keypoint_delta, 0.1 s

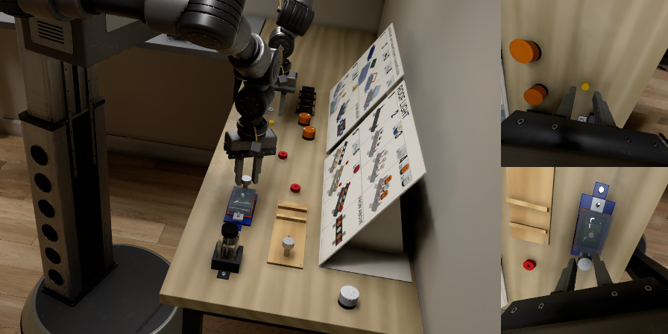R 58 719 1063, 0 100 0, -95 0 -31, 30. L 136 726 1442, 1 100 0, -99 1 14, 32. Base. Camera 773, 5 54 84, 100 -9 0

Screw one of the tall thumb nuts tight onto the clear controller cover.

R500500500486500510514500490 L500500500500500500500500500 B500500500
